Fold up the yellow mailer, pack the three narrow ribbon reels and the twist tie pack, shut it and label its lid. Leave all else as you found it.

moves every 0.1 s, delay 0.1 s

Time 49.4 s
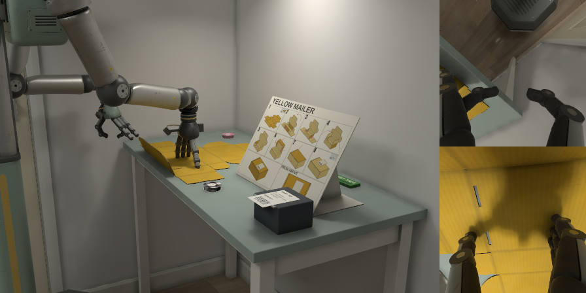C516 R469627668501600501458500591126t500425645i523573647m500574647r477573647e418551597 L389620714509600504406507533043t500531629i523399631m500470631r477395627e315554654

Rt500512504i500492503 L501512496r500502502
Rm500495501r500501500 Lr500505506
Ri500493503 Lr500506507
L504504498500501506500r500508508
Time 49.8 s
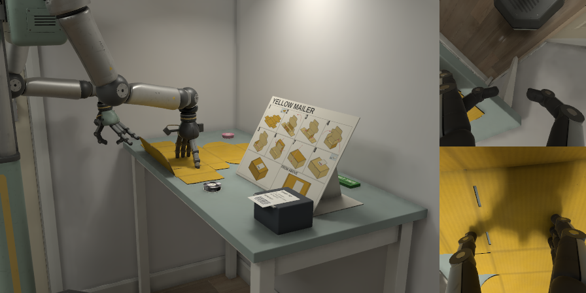C516 R469627668501600501458500591126t500425645i523573647m500573647r477573647e418551597 L388623715513599504406511531043t500531629i523399631m500470631r477389620e316554650

hold
Rr500500499 Lr500511511
L501502499r500512511
Rm500497501 L496499501r500512511
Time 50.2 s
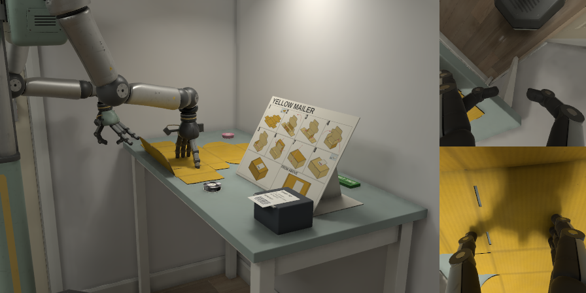C516 R469627668501600501458500591126t500425645i523573647m500573647r477574647e418551597 L388623714514599504406512531043t500531629i523399631m500470631r477391622e316554650

L494500504r500511510
Rt500510503 L495501507r500499499
L496502505r500492493
Lr500490491
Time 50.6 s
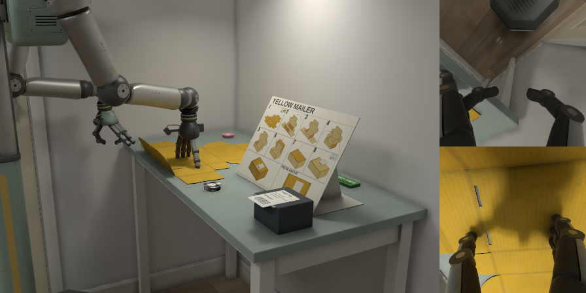C516 R469627667500600500457500591126t500425645i523574647m500573646r477574646e418551597 L386623715509599504406508532043t500531629i523399631m500470631r477406636e315554652

Ri500493503m500497502r500500501 L500500499r500492493
Lr500496496
Rt500510504 Lr500496496
Ri500493502 L514501505r500498498
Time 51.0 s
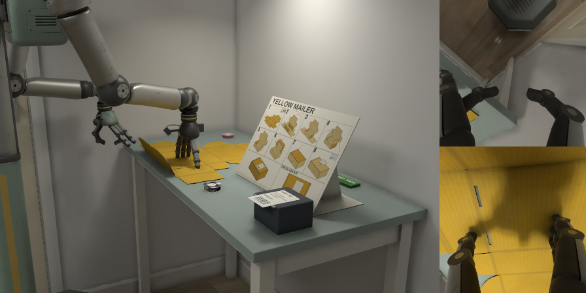C516 R469627667500600500457500591126t500425645i523574647m500573647r477574647e418551597 L386623716508600504406506532043t500531629i523399631m500470631r477399631e314554653

Rt500509504m500497501 L535502512500501500500
L544501519500506500500
Rm500498501 L540500523501512500500r500496497
Rt500509503 L535499521501517500500
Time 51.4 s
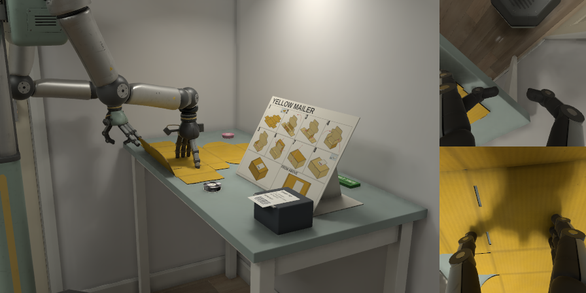C516 R469627668501600500457500590126t500425645i523573647m500573647r477574647e418551597 L397624720508600504407506536043t500531629i523399631m500470631r477400631e322557662

L535498517501519500500i500498498r500498498
Ri500494502 L536498510501518501500i500497497
Rm500499500r500500499 L537499505501518501500
L536499500501518500500
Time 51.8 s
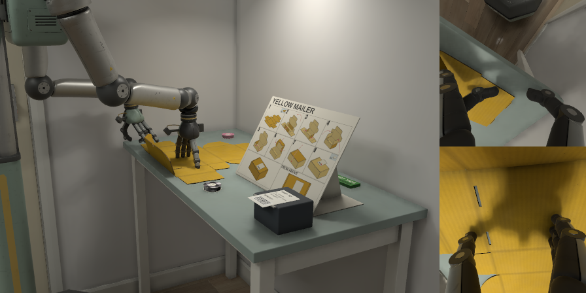C516 R469627668501600500457500590126t500425645i523573647m500573647r477574647e418551597 L414623728508600504422504562043t500531629i523401632m500470631r477397629e337559676

Rt500508503 L534498494501518500500i500495495
Ri500494502 L530498489501518500500i500494494
L527499486501519500500
Rm500499500 L521501483501516500500i500493493
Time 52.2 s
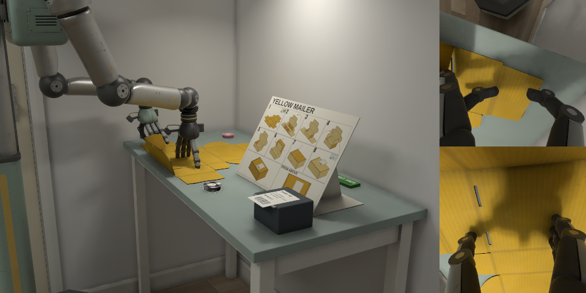C516 R469627668500600500457500590126t500425645i523573647m500573647r477574646e418551597 L427623725508600503439502579043t500531629i523401633m500470631r477397629e343558681

Rr500500501 L515502480501513500500i500493492
Ri500495502 L507503478501509500500i500493492
Rm500500501 L498503478i500493492
L494503483i500494492
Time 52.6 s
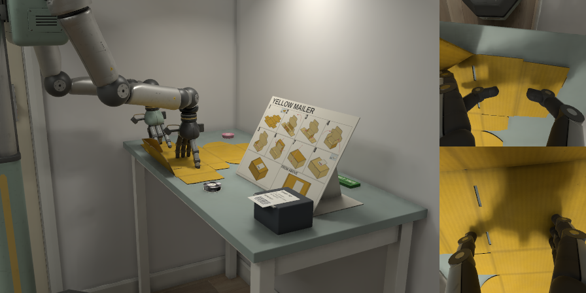C516 R469627668500600500457500590126t500425645i523574647m500573646r477574646e418551597 L433623717508600504456500590043t500531629i523399631m500470631r477397629e346558683

L495502489i500494493
Rt500507503 L500499506500499500500i500495493
L505496524500498500500i500497495
L500495539498498500500i500497495
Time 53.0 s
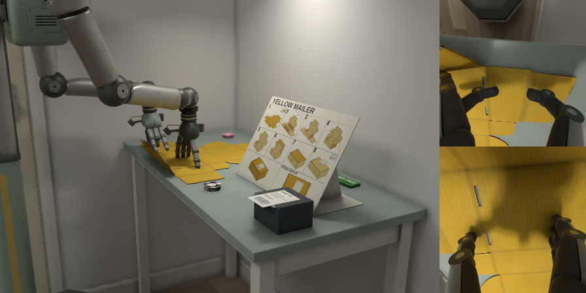C516 R469627668501600500457500590126t500425645i523574647m500574647r477574647e418551597 L432624714508600504456500590043t500531629i523397629m500470631r477397629e343558681

L489498545497501499500i500497495
Rm500500499 L487501544495502497500i500499499
L494503538492501496500i500500499
Rt500507503 L501506523493501496500
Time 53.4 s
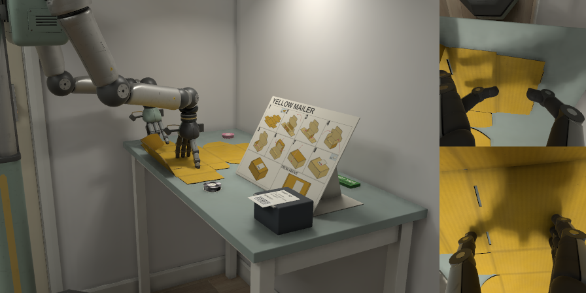C516 R469627668501600500457500590126t500425645i523574647m500574647r477574647e418551596 L429623732510599499456505590043t500531629i523397629m500470631r477397629e350557684

L502510510i500499499
L500509501
L499504499500499500500i500498498
Rt500506502 Li500496496
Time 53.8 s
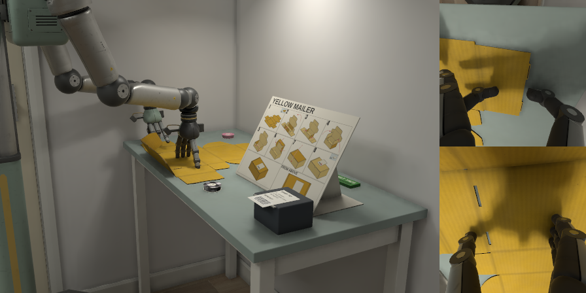C516 R469627668500600500457500590126t500425645i523574647m500574646r477574647e418551596 L429627738513599493457512590043t500531629i523400632m500470631r477397629e354555687

hold
Ri500496502 Li500497498
L500502500
Rm500500501r500499500 L501504501i500497497
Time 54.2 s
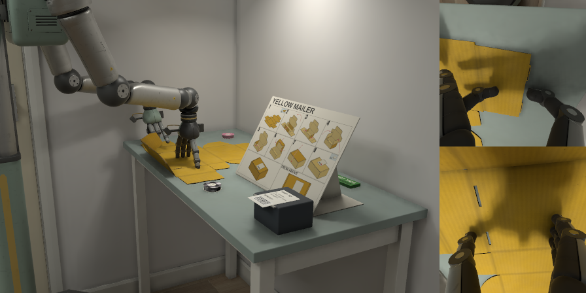C516 R469627668500600500457500590126t500425645i523574647m500574646r477574647e418551597 L429627738514599493457513589043t500531629i523400631m500470631r477397629e354555687

L501505501500501500500
L502505501
Rr500499500
L501503499
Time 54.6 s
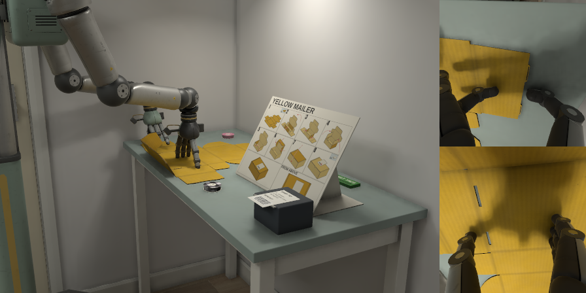C516 R469627668500600500457500590126t500425645i523574647m500574647r477574646e418551597 L430628739513599493457512590042t500530628i523398629m500470631r477397629e354555689

Lt500502502
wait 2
L501502498t500503503
L503501495
L503501493
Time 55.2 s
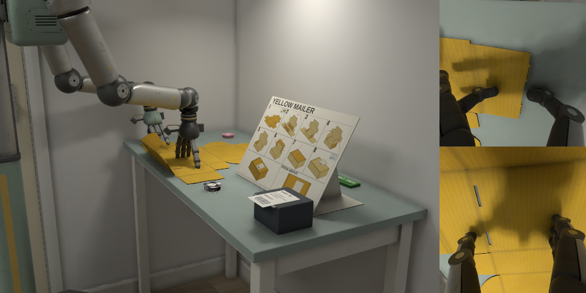C516 R469627668500600500457500590126t500425645i523574647m500574647r477574646e418551597 L430628738513599493457512590044t500532629i523397629m500470631r477397629e354555689

L503502493
L503502493
Rr500499501 L503502492
Ri500496501m500500499 L502499493t500500501
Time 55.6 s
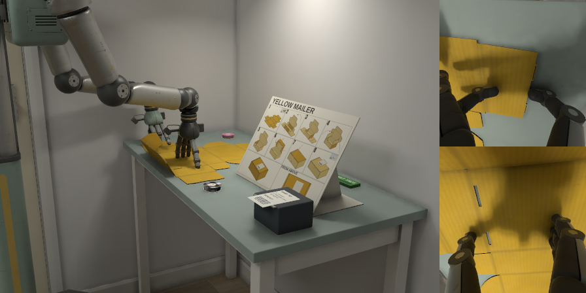C516 R469627668500600500457500590126t500425645i523574647m500574647r477574646e418551597 L431628737513599493457512590046t500534630i523397629m500470631r477397629e354555688

Rt500505503 L501494495t500498501
L501490495t500496500
Rt500506503 L502486495t500495499
L504484493t500494498
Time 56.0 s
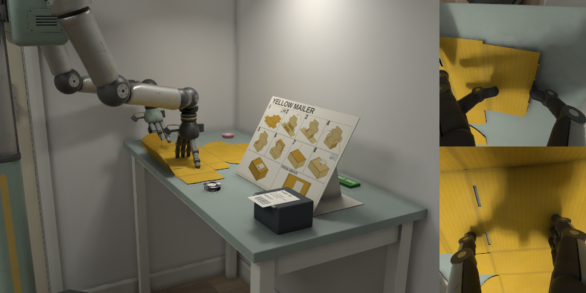C516 R469627668500600500457500590126t500424645i523573647m500573646r477573647e418551597 L431624736514599493457512590048t500536632i523397629m500470631r477397629e355556685

Rm500501500 L505482491t500493497
Rt500506502 L506482488t500491496
Ri500497501 L507483486t500490496
L509484483t500490496
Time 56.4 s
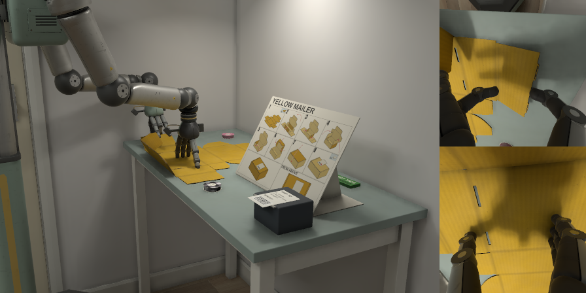C516 R469627668500600500457500590126t500424645i523573646m500574646r477574647e418551597 L432616733513599493457512590048t500536630i523397629m500470631r477397629e357556681

Ri500497502 L510486481t500490496
Ri500498502 L505493491t500490497
L497501509t500492499
Rt500506502m500500501 L491512520
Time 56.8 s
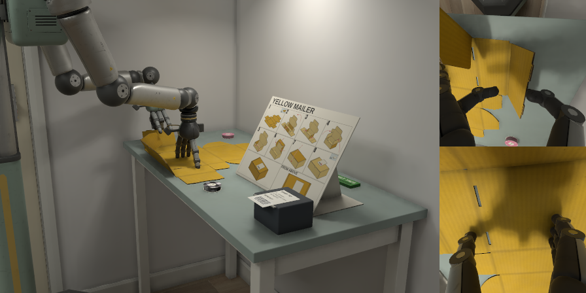C516 R469627668500600500457500590126t500425645i523574647m500574646r477574647e418551597 L434613731513599493457512590039t500527626i523397629m500470631r477397629e359555679

Ri500497501r500499500 L490522522t500502502
L491530516t500505502
L495531508t500506502e491500515
L500524496e493501506
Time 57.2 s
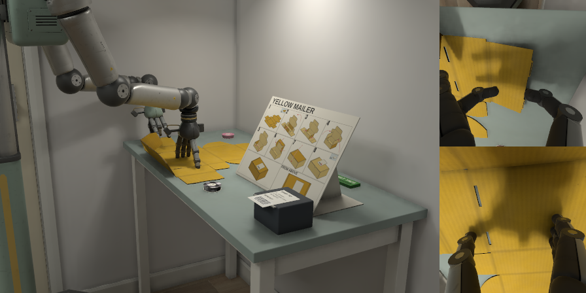C516 R469628668500600500457500590126t500424645i523574647m500575647r477574646e418551596 L431622738513599492458513590040t500528628i523397629m500470631r477397629e357555685

L508510484e497501497
L510491480502500499500e498502488
Rm500499500 L509472482503500498500e498503480
L508462484504501496500
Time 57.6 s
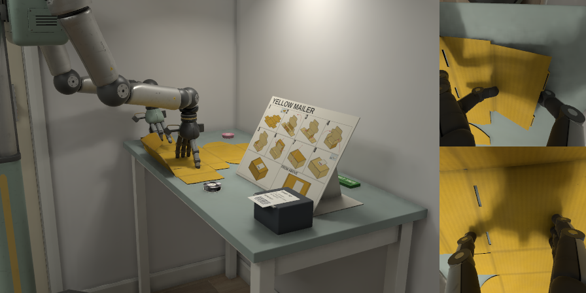C516 R469628668500600500457500590126t500424645i523574647m500575647r477574646e418551596 L433623732514599494458512590044t500532629i523397629m500470631r477397629e355556684

L508461484505503494500
Rm500499500 L510464480506506493500
Rr500498501 L510467475507509494500
L512470471509511494500
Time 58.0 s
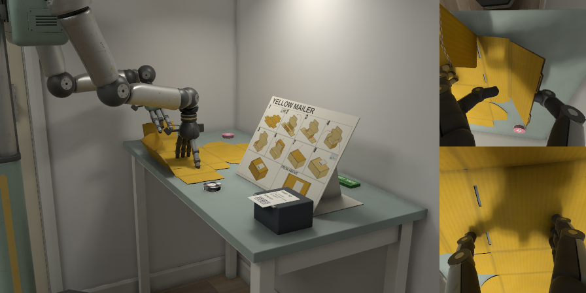C516 R469628668500600500457500590126t500424645i523574647m500574646r477574646e418551597 L437605722524597502466507594044t500532629i523397629m500470631r477397629e351557672

Ri500496501 L513474468509511494500
L515480467509512494500t500499500
L516485465510512494500
Rt500506503 L512491472508510496500
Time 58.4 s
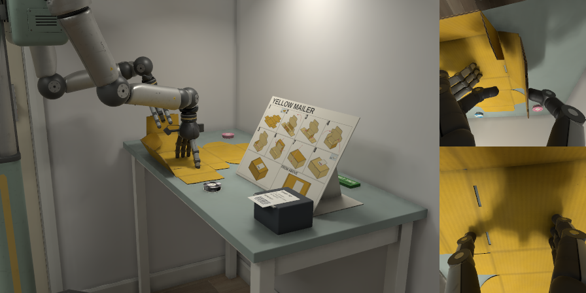C516 R469628668500600500457500590126t500424645i523574646m500574646r477574646e418551597 L443596707534593511483495598044t500532629i523397629m500470631r477397629e341559677

L504497487
hold
Ri500497501m500499501
L501500500t500498499
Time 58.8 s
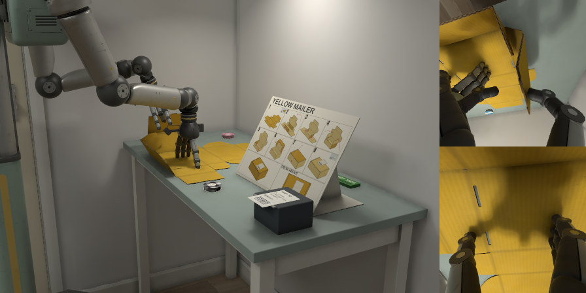C516 R469628668500600500457500590126t500424645i523574646m500574646r477574647e418551597 L444595704536593512487492599044t500532629i523397629m500470631r477397629e339559680

L504499513497496501500t500502501m500497501
L510498532493491504500
L515498541490488506500t500503502
Ri500497502 L517498539490487507500
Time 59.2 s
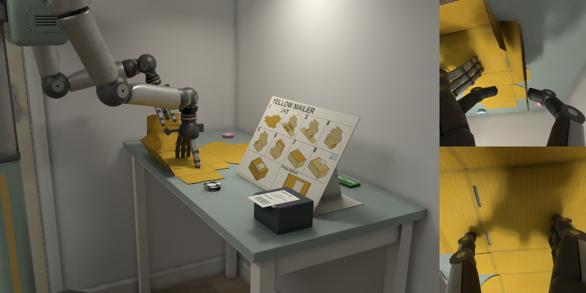C516 R469628668501600500457500590126t500424645i523574646m500574647r477574647e418551597 L447595713532595508479498598047t500533630i523397629m500468631r477397629e347558676

L520500533490487508500
Rr500499501 L524504524491487508500t500501500
Rt500506502m500498500 L527507517492487509500
L527509513492488509500
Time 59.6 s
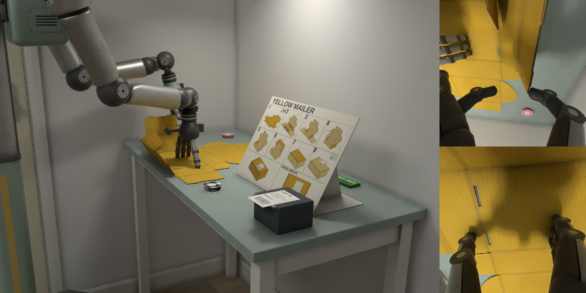C516 R469627668500600500457500590126t500424645i523574647m500574647r477574647e418551596 L458596727518598498458510590050t500535631i523397629m500468631r477397629e371550684

L525514509493489507500
L518522506495492505500t500499500
Ri500497501 L509531504498495503500
Rr500498500 L503538501
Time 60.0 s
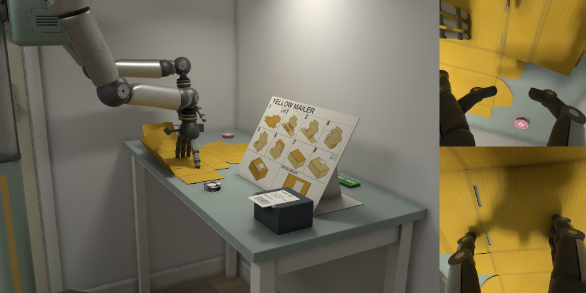C516 R469628668500600500457500590126t500424645i523574647m500574646r477574647e418551596 L466604730510599491446513583050t500535631i523397629m500468631r477397629e380544692

Rm500498501 L500542500
L499543499t500500499
L499536499t500498499
L499524499t500495499i500502502m500508498r500502502
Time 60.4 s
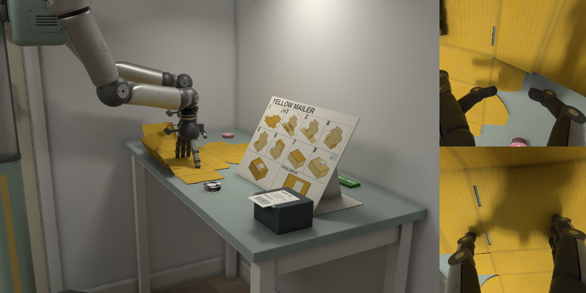C516 R469628668500600500457500590126t500424645i523574647m500574646r477574646e418551596 L466623730510599491445513583049t500534630i523397629m500468631r477397629e383540698

L500512499t500499499i500500501m500502499r500501500
L500505500t500498500m500504499r500501501
Lt500492496i500504503m500511495r500504503
Rt500507503 Lt500500499i500500499m500499500r500499499
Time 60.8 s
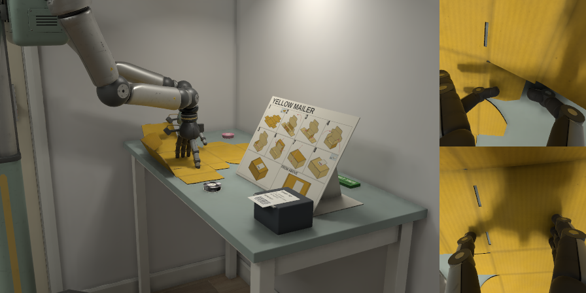C516 R469628668500600500457500590126t500424645i523574647m500574646r477574646e418551597 L466627730510599491446513583042t500532630i523398630m500472630r477398630e384539699

Rm500498502 Lt500501500i500497497
L500501499i500493494
L501503499i500496496
L502504500i500496497
